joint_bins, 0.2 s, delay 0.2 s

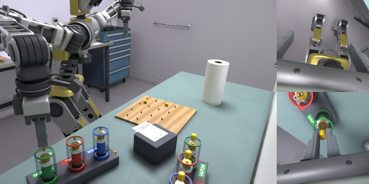R joints 59 123 -73 73 -71 85 109, 103 -709 160, 0 0 -100, 38 -93 0, 14. L joints 125 40 -82 126 -49 97 -89, 255 115 287, 0 0 -100, 0 -100 0, 110. Torso joints 377. Base. Camera 311 -1145 476, 2 92 -39, 100 0 5

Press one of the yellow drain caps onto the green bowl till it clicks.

129 127 125 129 128 125 128 0 128 128 128 128 128 128 128 255 128 128 128 128
